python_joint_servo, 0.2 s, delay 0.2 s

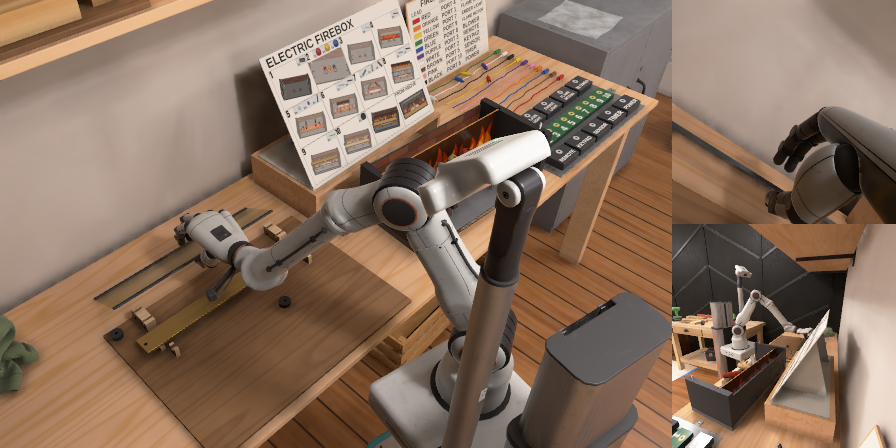R joints -37 23 117 -153 49 143, 691 354 76, 62 12 -78, 77 15 63, 37, tips 21 37 177, 34 95 178, 9 96 178, -14 57 94, -30 55 85. Torso joints 411. Base. Camera -438 666 1199, 61 -40 -68, -54 -84 0
arm.servo_j([-0.645, 0.409, 2.043, -2.678, 0.855, 2.493])
arm.gripper.move(0.037)
arm.move_thumb(0.021, 0.037, 0.177)
arm.move_index(0.034, 0.095, 0.178)
arm.move_middle(0.009, 0.096, 0.178)
arm.move_ring(-0.014, 0.057, 0.094)
arm.move_little(-0.030, 0.055, 0.085)
torso.move(0.411)
base.move(0.000, 0.000, 0.000)

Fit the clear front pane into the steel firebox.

arm.servo_j([-0.638, 0.393, 2.024, -2.646, 0.811, 2.479])
arm.gripper.move(0.036)
arm.move_thumb(0.022, 0.039, 0.176)
